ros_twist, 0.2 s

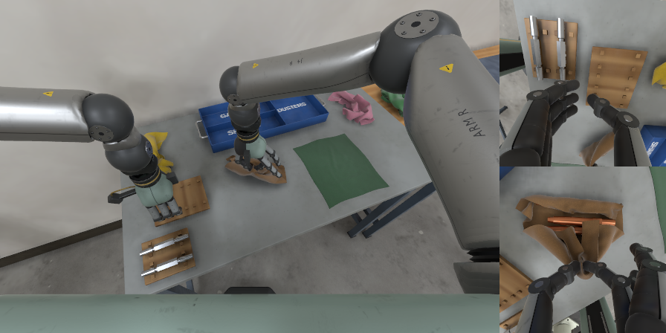R 527 -12 106, -1 -11 -99, -14 -98 11, 1, tips 0 -12 144, 23 77 145, 0 7 144, -23 84 143. L 379 223 131, -1 -1 -100, 93 36 -1, 12, tips 0 16 145, 23 -14 146, 0 -14 147, -23 -14 147. Base. Head 0 54. Camera 128 2 671, 58 0 -81, 0 -100 0

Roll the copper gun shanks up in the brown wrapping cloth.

right_twist: {linear: {x: -0.091, y: 0.009, z: -0.029}, angular: {x: 0.00, y: 0.00, z: 0.00}}
right_gripper: {position: 0.000}
right_thumb: {thumb_x: 0.000, thumb_y: 0.000, thumb_z: 0.000}
right_index: {index_x: 0.000, index_y: 0.000, index_z: 0.000}
right_middle: {middle_x: 0.000, middle_y: 0.000, middle_z: 0.000}
right_ring: {ring_x: 0.000, ring_y: 0.000, ring_z: 0.000}
left_twist: {linear: {x: 0.000, y: 0.000, z: 0.000}, angular: {x: 0.00, y: 0.00, z: 0.00}}
left_gripper: {position: 0.012}
left_thumb: {thumb_x: 0.000, thumb_y: 0.000, thumb_z: 0.000}
left_index: {index_x: 0.000, index_y: 0.000, index_z: 0.000}
left_middle: {middle_x: 0.000, middle_y: 0.000, middle_z: 0.000}
left_ring: {ring_x: 0.000, ring_y: 0.000, ring_z: 0.000}
cmd_vel: {linear: {x: 0.000, y: 0.000}, angular: {z: 0.00}}
head: {pan: 0.00, tilt: 0.00}
